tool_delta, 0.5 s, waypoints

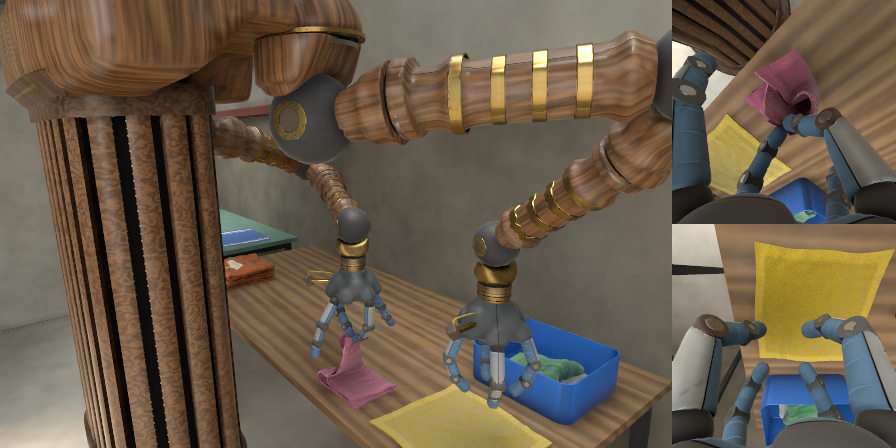R 278 500 773, 0 100 0, 19 0 98, 70, tips 0 -45 179, 45 0 179, 0 45 179, -45 0 179. L 26 510 1009, -1 100 2, -61 -2 79, 0, tips 0 12 175, 116 0 177, 0 -8 173, -124 0 174. Base. Camera 649, -1 22 98, 100 4 0

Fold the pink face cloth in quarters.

R500500500500500500501t500500500i500500500m500500500r500500500 L499560499510499502499t500487492i500500500m500515489r495500496 B500500500
